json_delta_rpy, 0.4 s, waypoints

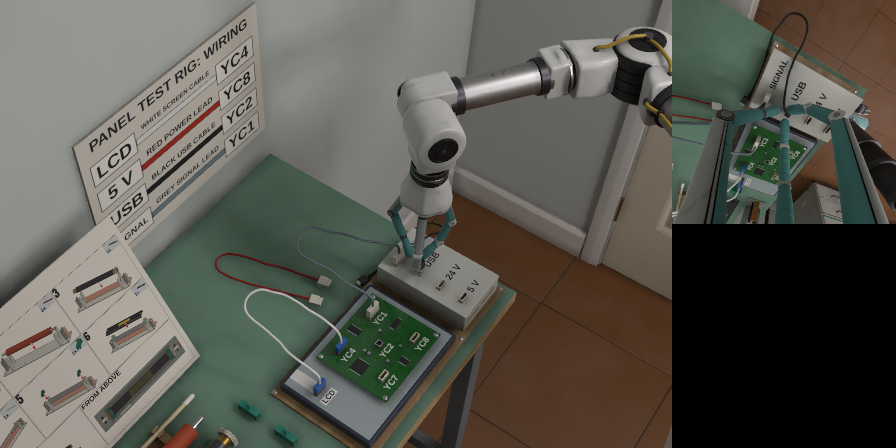R 518 -213 91, 1 2 -100, -98 20 -1, 13, tips 0 -13 200, 11 4 200, -12 8 201. Base. Camera 172 761 1437, 29 -56 -78, -89 -46 0

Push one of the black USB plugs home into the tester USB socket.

{"arm": {"position": {"x": -0.4, "y": 0.3, "z": -1.2}, "thumb": {"thumb_x": 0.0, "thumb_y": 0.2, "thumb_z": -0.1}, "index": {"index_x": 0.9, "index_y": 2.8, "index_z": 0.7}, "middle": {"middle_x": 1.5, "middle_y": -1.8, "middle_z": -0.9}}, "base": {"forward": 0.3, "left": -0.1, "turn_left": 0.0}}
